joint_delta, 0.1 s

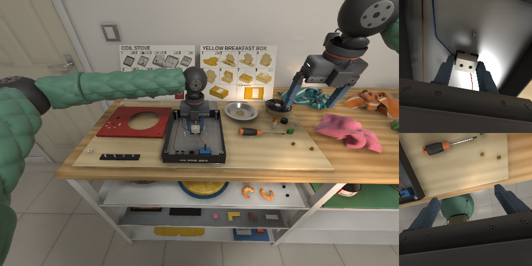R joints 103 68 -76 134 104 -102 68, 537 -298 250, 14 0 -99, -1 -100 0, 105. L joints 90 34 -89 115 89 -91 81, 668 26 49, 0 0 -100, 0 -100 0, 43. Torso joints 590. Base. Camera 146 -1 477, 75 1 -66, 2 -100 0

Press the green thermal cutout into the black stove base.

R491501488487484497555479 L516500507500519490500500 T499 B500500500
